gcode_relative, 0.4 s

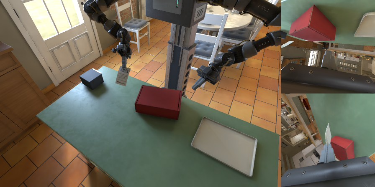R 497 -23 985, 61 58 -53, -55 -17 -82, 0. L 363 384 961, 86 -21 -47, 26 96 5, 0. Camera 945 596 1509, -47 -52 -71, -70 72 -6

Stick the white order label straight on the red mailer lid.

T1 G91 G1 X-12.0 Y92.0 Z-1.1 A0.0 B-0.1 C4.1 S0.0
T2 G91 G1 X25.1 Y-23.0 Z-4.3 A2.0 B7.3 C-7.8 S0.0
